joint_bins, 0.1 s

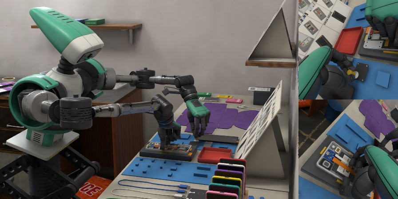R joints 114 39 -101 99 117 -54 -39, 512 -16 25, 0 -3 -100, 0 100 -3, 17, tips 17 24 107, 17 69 107, 6 43 74, -10 40 66, -21 39 60. L joints 93 50 -72 100 81 -59 3, 605 117 47, 3 -3 -100, -70 71 -4, 4, tips 15 -36 125, 24 -55 126, 6 -56 126, -10 -43 56, -22 -42 51. Torso joints 130. Base. Camera 907 -1483 614, -29 92 -25, 96 29 -2

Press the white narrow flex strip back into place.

127 128 128 128 128 128 128 44 128 128 128 128 128 128 128 128 128 128 128 128 128 128 128 128 128 128 128 128 128 128 0 128 128 128 128 128 128 128 128 128 128 128 128 128 128 128 128 128 128 128
